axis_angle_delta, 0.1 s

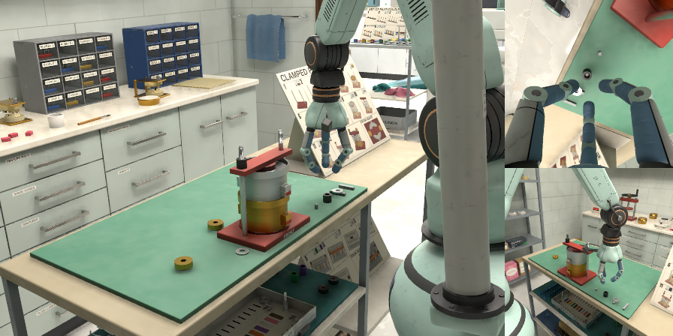R 338 -186 100, 0 0 -100, 100 1 0, 32, tips 0 -24 147, 21 12 147, -21 12 146. Base. Camera -246 839 499, 58 -75 -32, -80 -60 -4

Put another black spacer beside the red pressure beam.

position: -0.2 -0.6 -3.0; rotation: -0.89 -0.45 -0.07 0.4; thumb: 0.0 -0.1 0.0; index: 0.0 0.0 0.0; middle: 0.0 0.0 0.0
base: 0.0 0.0 0.0
